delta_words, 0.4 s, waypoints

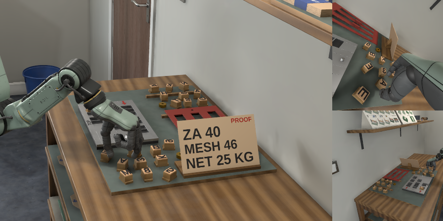R -85 754 1377, 3 100 -6, 99 -4 -10, 30, tips 19 23 149, 20 90 150, 8 52 89, -13 48 79. Base. Camera 819, 2 41 91, 100 -5 0

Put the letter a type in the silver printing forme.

R right 0 tipnear 11 ccw 31 tipright 2 open 1t500499500i500500500m500500500r500500500 B501500500
